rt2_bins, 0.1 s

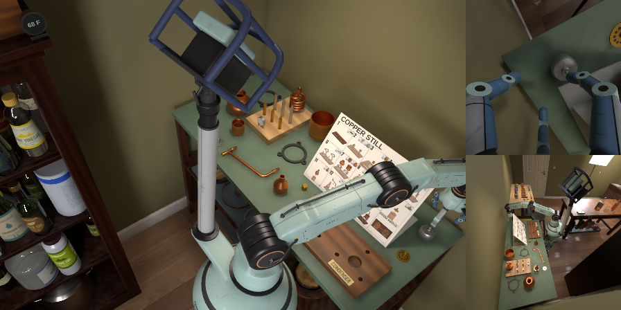R 665 -196 941, 0 0 -100, -57 82 0, 83, tips 0 -50 146, 43 25 147, -43 25 147. Base. Camera -391 -402 2157, 38 54 -75, 82 -57 0

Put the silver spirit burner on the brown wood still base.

0 128 128 128 128 128 128 105 128 128 128 128 128 128 128 128 128 128 128 128
